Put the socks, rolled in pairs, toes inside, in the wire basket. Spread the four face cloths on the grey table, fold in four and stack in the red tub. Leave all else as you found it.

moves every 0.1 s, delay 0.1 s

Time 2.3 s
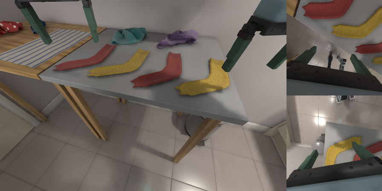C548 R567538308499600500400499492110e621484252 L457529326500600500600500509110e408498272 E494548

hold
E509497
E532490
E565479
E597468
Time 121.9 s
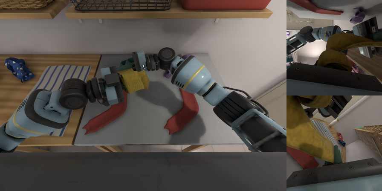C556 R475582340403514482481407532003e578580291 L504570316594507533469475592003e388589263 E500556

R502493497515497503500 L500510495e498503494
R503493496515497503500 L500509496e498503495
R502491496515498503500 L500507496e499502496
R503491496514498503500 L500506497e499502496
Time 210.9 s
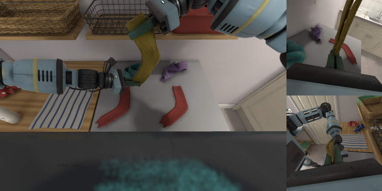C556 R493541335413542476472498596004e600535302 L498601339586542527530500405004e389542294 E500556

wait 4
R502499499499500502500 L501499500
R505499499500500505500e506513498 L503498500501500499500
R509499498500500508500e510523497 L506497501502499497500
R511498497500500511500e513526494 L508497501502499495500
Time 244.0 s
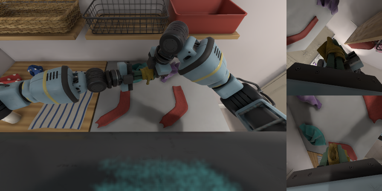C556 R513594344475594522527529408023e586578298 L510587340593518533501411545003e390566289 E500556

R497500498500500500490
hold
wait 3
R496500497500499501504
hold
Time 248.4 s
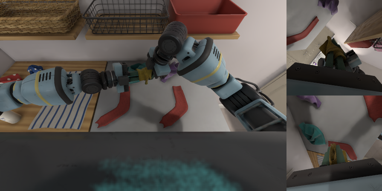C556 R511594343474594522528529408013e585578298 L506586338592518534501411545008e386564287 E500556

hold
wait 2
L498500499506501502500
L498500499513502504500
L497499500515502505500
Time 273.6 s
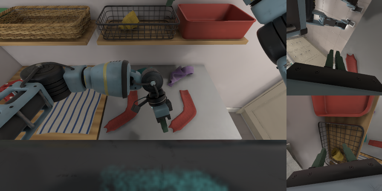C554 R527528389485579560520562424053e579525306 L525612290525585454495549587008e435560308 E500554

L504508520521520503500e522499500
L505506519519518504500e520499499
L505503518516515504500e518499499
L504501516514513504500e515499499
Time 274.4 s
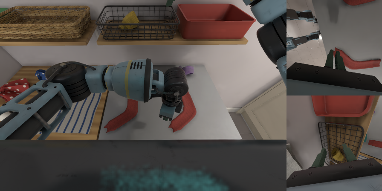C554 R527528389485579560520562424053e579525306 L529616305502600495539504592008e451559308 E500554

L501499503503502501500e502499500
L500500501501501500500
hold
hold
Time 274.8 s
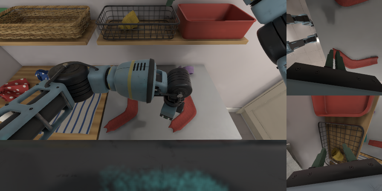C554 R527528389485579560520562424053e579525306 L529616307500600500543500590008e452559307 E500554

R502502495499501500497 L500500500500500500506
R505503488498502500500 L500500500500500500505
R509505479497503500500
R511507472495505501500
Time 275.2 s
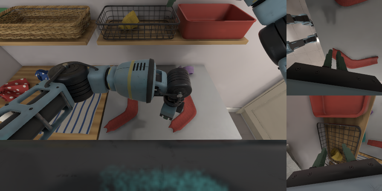C554 R528529386486579559519561423050e581525306 L529616307500600500543500590013e452559307 E500554

R514510467494506501500
R515512463493507501497 L500500500500500500505
R517513463492508501500e524504493
R518515465491508500500e526497490
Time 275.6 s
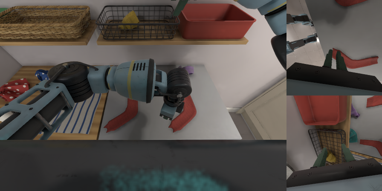C554 R533533372489584553511554417047e591529304 L529616307500600500543500590018e452559308 E500554

R518516469491508500500e526492488
R517518475491508501500e521494490 L501500499500500500506
R517520482491508501500e518496491
R517525486490509501497e514500493 L501500500500500500503
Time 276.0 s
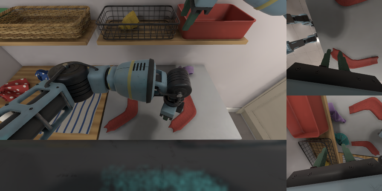C554 R541540358494590544499544410047e602528300 L529616307500600500543500590024e452559308 E500554

R518530488489510501500e513508494 L502500501
R519536488488511501500e513511494 L502501500500500500504
R521542488487512501500e514514494 L503503500
R521544488487512501500 L504502500500500500504
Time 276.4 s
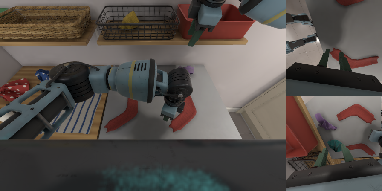C554 R549553353498596529485528405044e608531297 L530616307500600500543500590031e453559307 E500554

R520547489487512501500 L504502500
R519546491488512501500 L504502500500500500503
R517546492490510501500 L505503500
R515545493492508501500 L505503500500500500504
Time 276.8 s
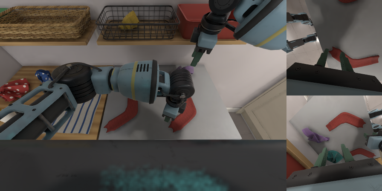C554 R558573348500599510466510406044e614540294 L532617307500600500543500590038e455560307 E500554

R514542495494506500500e508516494 L505502500
R511538498496504500500 L506503500
R509535500 L507504500
R508534502 L508505500
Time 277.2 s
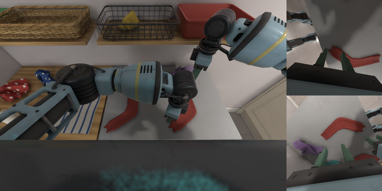C554 R564592345500600500457500410044e617548291 L534618307500600500543500590042e457560306 E500554

R507535505 L510508499
R507536507 L512510499
R506535509 L513510499
R506534510 L513510499
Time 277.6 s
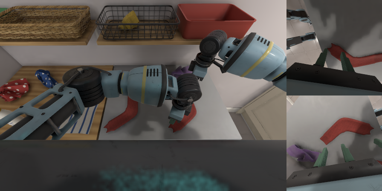C554 R567608347500600500457500410044e618555290 L538621306500600500543500590042e462562305 E500554

R505532510500500500500 L513511498
R505529509e493508502 L513511498
R504525509e494506502 L512510499
R503520508 L510508499
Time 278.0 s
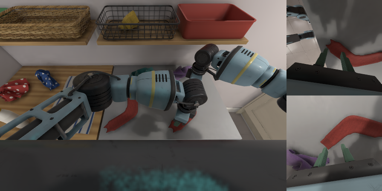C554 R570622352500600500457500410044e615560290 L544626306500600500543500590042e468564302 E500554

R502517505 L507507499
R501508504 L504503500
L502502500
R500501500
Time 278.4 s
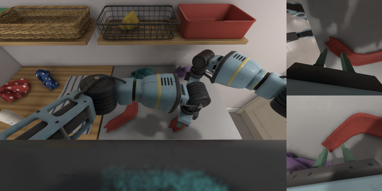C554 R571629354500600500457500410044e613563291 L548629305500600500543500590042e471565300 E500554

hold
hold
R501504500 L500503501
R501508500 L500507501
R500512500 L501513502
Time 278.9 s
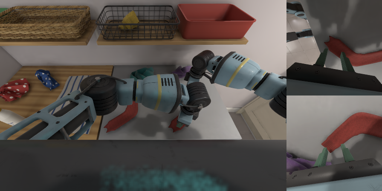C554 R571630355500600500457500410044e613563291 L548630306500600500543500590042e471565300 E500554

R500515500 L502516503
R501517500 L503516503e504513494
R501516500 L502509501e502511495
R500509500 L500503500
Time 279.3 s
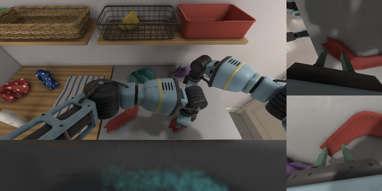C554 R571636354500600500457500410044e611566291 L548636307500600500543500590042e473569298 E500554

hold
hold
R500501500
hold
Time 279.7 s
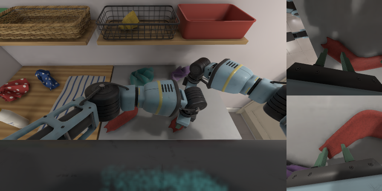C554 R571639355500600500457500410044e611567291 L548637307500600500543500590042e473570298 E500554

R500501500 L500501500
R500502500 L500502500
R500504500 L500503500
R500504500500499500493 L500503500500500500495
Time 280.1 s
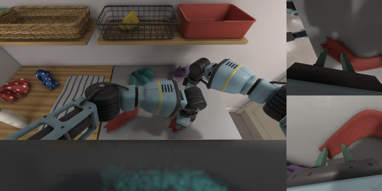C554 R571639355500600500457500410044e611567291 L548637307500600500543500590042e473571298 E500554

L500503500
L501503500
R500501500 L501503499
R500502500500501500492 L500503499500500500495
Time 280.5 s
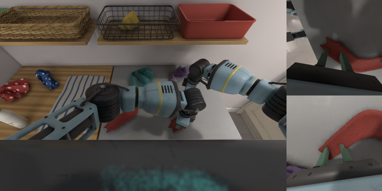C554 R571640355500600500458500409037e611568291 L549639307500600500543500590037e473571297 E500554

R500503500 L500503500
R500504500500500500503 L500503501
R500504500 L500503500
R500503500500500500494 L500503500500500500494
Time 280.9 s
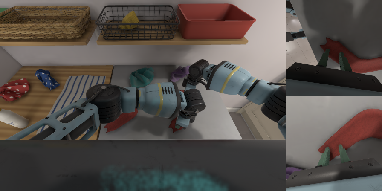C554 R571642355500600500457500410031e610569291 L549640307500600500543500590032e473572297 E500554

R500503500 L500503500
R500504500 L500503500
L500503501
R500503500500500500495 L500503501500500500495
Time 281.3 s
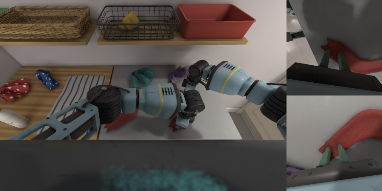C554 R571642355500600500457500410025e610569291 L549641307500600500543500590026e474572297 E500554

L500503500
R500503499499500500494 L500503500500500500495
L500503501
L500503501
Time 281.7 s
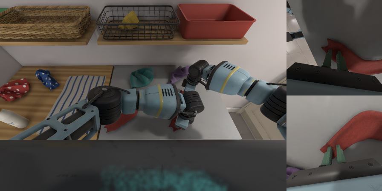C554 R571642355500600500457500410015e610569291 L549643307500600500543500590016e474573296 E500554

L500504500
R501503500500500500495 L500503500500500500493
hold
L499503501
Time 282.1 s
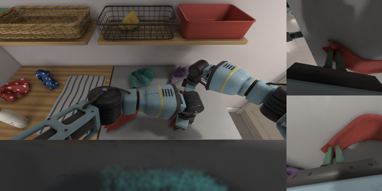C554 R571642355500600500457500410010e610569291 L549643307500600500543500590008e474573296 E500554

hold
R501504500500500500497 L500503501500500500497
hold
R501503499
hold
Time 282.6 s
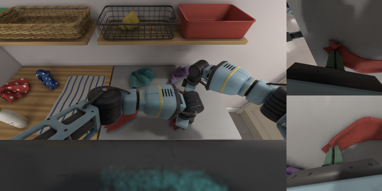C554 R571642355500600500457500410005e610569291 L549643307500600500543500590003e474573296 E500554

hold
hold
L499502501
hold
L500503500
hold
hold
hold
R501504500
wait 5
R501503499
hold
hold
hold
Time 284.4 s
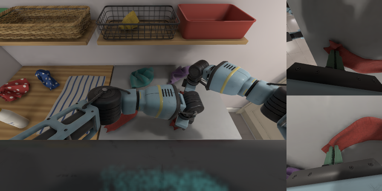C554 R571642355500600500457500410005e610569291 L549643307500600500543500590003e474573296 E500554

R500504500
hold
hold
hold
L500504500
hold
L500503500
R501503500
hold
hold
hold
R501504500
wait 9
R501503500
hold
hold
R500504500
hold
hold
hold
hold
hold
R501503500
hold
hold
hold
R501504500
hold
hold
R500502499 L499501501
R499500498 L498499502
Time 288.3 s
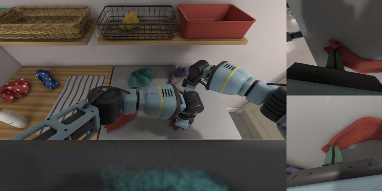C554 R571642355500600500457500410005e610569291 L549643307500600500543499590003e474573296 E500554

R497496498 L497495502499499501500
R495493498 L497492502
R494493498 L497492502
R493495498 L495494501
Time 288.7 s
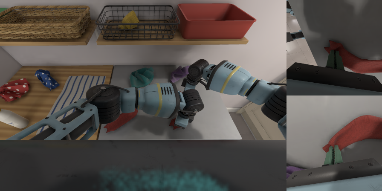C554 R570640354500600500457500410005e610568291 L548641307499600500542501591003e473572297 E500554

R491497499 L493497500
R488499499 L489499500
R483500499 L484499500
R478499500 L479499500
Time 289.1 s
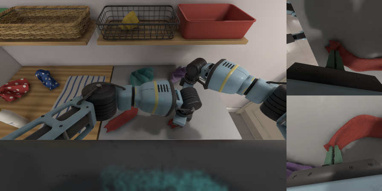C554 R566639353500600500457500410005e609568292 L544639308500600500542501591003e469571299 E500554

R476499500 L476499500
R475500500 L475500500
R475500499 L474500500
R475500499 L475500499
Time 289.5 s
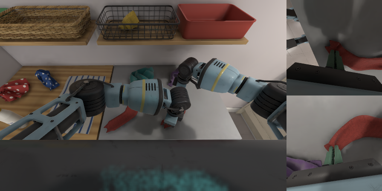C554 R555638354500600500457500410005e603569295 L534638308500600500542500591003e459571303 E500554

R477500500 L477500499
R481500500e487498506 L480500500
R487500500 L486500500
R491500500 L491500500
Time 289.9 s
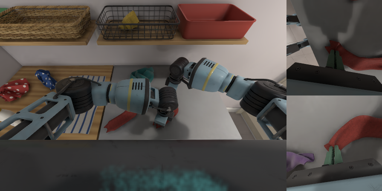C554 R546638354500600500457500410005e597570298 L524638308500600500542500591003e448571305 E500554

R496501499 L496501499
hold
hold
hold
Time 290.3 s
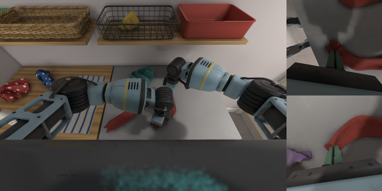C554 R543638354500600500457500410005e595570299 L522638308499600500542501591003e446571305 E500554

R498500500 L497500500
R494500500 L494500500
R489499500 L489499501
R486498500 L485498501
R482498500 L481498500
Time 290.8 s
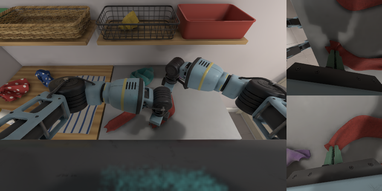C554 R541638354500600500457500410005e593570299 L519638308499600499542501591003e443571305 E500554

R479498500 L478498500500501499500
R477497500 L475497500
R475497500 L474497500
R473498499 L473498500
